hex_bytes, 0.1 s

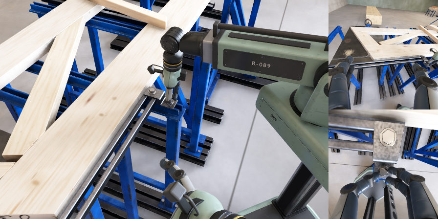R 33 725 722, 0 100 0, 25 0 97, 16, tips 0 -18 145, 12 19 147, -12 13 144. L -33 437 210, -70 48 53, 58 -5 81, 126, tips 0 75 145, 12 -74 147, -12 -74 147. Camera 782, 1 73 68, 100 -1 0

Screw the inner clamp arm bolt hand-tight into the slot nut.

7FB7FF8008007FF7D5DC7800800800800800800800800800800800800800800800000800800800800800800800800800
